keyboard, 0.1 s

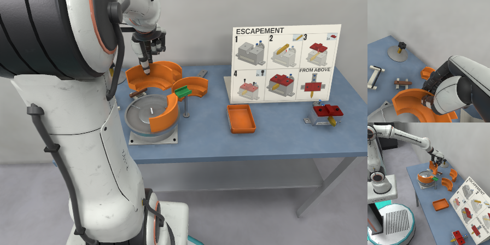R -140 479 700, 2 100 -2, -12 2 99, 0, tips 21 56 177, 34 75 178, 9 76 178, -14 60 79, -31 59 72. Base. Camera 1538, -1 74 67, 100 1 0

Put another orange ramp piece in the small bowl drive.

> f13
